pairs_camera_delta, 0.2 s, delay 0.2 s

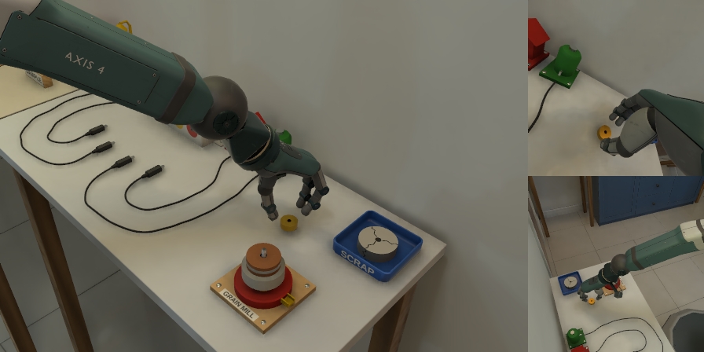R 37 49 809, -2 79 61, 92 -22 32, 35, tips 15 22 124, 24 72 126, 6 72 125. Base. Camera 577, 2 -79 -61

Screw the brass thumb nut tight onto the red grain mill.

position x=+0 y=+19 z=+15 rotation rx=+0.2 ry=-0.1 rz=+0.0 grip=-4 thumb thumb_x=+0 thumb_y=+3 thumb_z=+0 index index_x=+0 index_y=-4 index_z=+0 middle middle_x=+0 middle_y=-3 middle_z=+0 | base forward=+0 left=+0 turn_left=+0.0
